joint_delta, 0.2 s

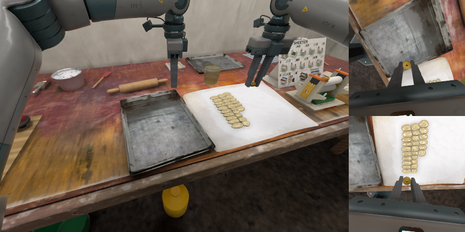R joints 109 45 -89 86 -77 105 -143, 647 -321 237, 0 1 -100, 9 -100 -1, 26. L joints 117 10 -103 74 -62 90 154, 649 -1 240, 0 1 -100, 100 5 0, 25. Torso joints 605. Base. Head 0 42. Camera 142 -4 516, 74 0 -67, 0 -100 0

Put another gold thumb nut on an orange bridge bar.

R500498499500500501502474 L500503500502499498500475 B488447440 E499500
